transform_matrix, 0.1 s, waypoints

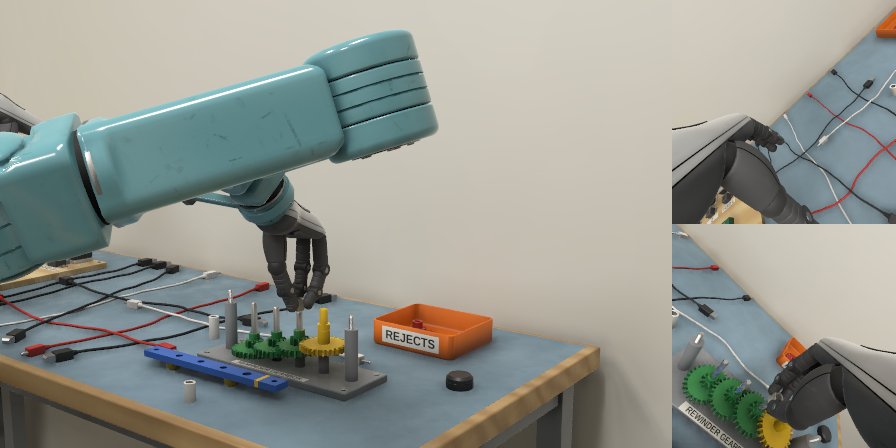R 532 -163 97, 7 0 -100, 100 0 7, 3, tips 15 36 124, 24 54 126, 6 54 125. L 459 292 206, 0 0 -100, -100 0 0, 96, tips 15 12 123, 21 -106 124, 4 -106 125. Base. Camera -269 -860 375, 77 61 -17, 62 -78 -1
right matrix: -0.005 0.997 0.074 0.532 1.000 0.005 0.001 -0.163 0.000 0.074 -0.997 0.097; gripper: 0.003; thumb: 0.015 0.036 0.124; index: 0.024 0.054 0.126; middle: 0.006 0.054 0.125
left matrix: 0.001 -1.000 -0.001 0.459 -1.000 -0.001 0.000 0.292 0.000 0.001 -1.000 0.206; gripper: 0.096; thumb: 0.015 0.012 0.123; index: 0.021 -0.106 0.124; middle: 0.004 -0.106 0.125
base: 0.000 0.000 0.000

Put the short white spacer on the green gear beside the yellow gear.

right matrix: -0.011 0.997 0.081 0.532 1.000 0.011 0.006 -0.163 0.005 0.081 -0.997 0.086; gripper: 0.000; thumb: 0.016 0.048 0.120; index: 0.022 0.046 0.123; middle: 0.006 0.048 0.123
left matrix: 0.001 -1.000 -0.001 0.460 -1.000 -0.001 0.000 0.292 0.000 0.001 -1.000 0.206
